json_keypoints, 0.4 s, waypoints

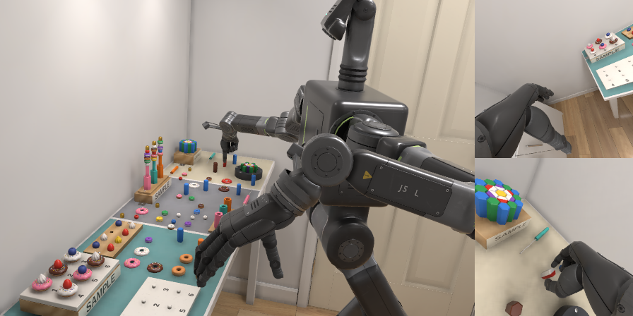R 218 -834 842, 0 1 -100, -11 -99 -1, 15, tips 15 26 124, 15 68 125, 7 44 74, -10 40 66, -22 39 60. L 276 438 1113, 0 0 -100, -100 0 0, 96, tips 15 12 123, 21 -106 124, 4 -106 125, -13 -107 122, -28 -104 102. Base. Camera 353 1010 1503, -10 -94 -33, -99 8 7
{"right": {"points": [217.5, -834.3, 962.4, 219.4, -816.4, 842.5, 215.7, -851.0, 842.4], "thumb": [15.0, 25.9, 124.5], "index": [15.3, 67.5, 125.2], "middle": [6.5, 43.8, 74.5], "ring": [-9.9, 40.2, 65.9], "little": [-21.5, 38.8, 60.0]}, "left": {"points": [275.9, 437.8, 1233.1, 217.9, 437.9, 1113.1, 333.9, 438.0, 1113.1], "thumb": [15.0, 12.0, 123.1], "index": [21.1, -105.7, 124.2], "middle": [4.0, -106.2, 125.3], "ring": [-12.6, -106.9, 121.5], "little": [-28.1, -104.4, 102.2]}, "base": [0.0, 0.0, 0.000]}

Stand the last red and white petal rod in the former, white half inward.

{"right": {"points": [217.2, -833.9, 961.9, 218.8, -819.5, 842.0, 215.7, -847.3, 841.8], "thumb": [15.0, 31.9, 124.5], "index": [15.3, 63.5, 125.2], "little": [-21.3, 38.7, 60.0]}, "left": {"points": [276.0, 438.1, 1233.0, 218.0, 438.2, 1113.0, 334.0, 438.2, 1113.0]}}
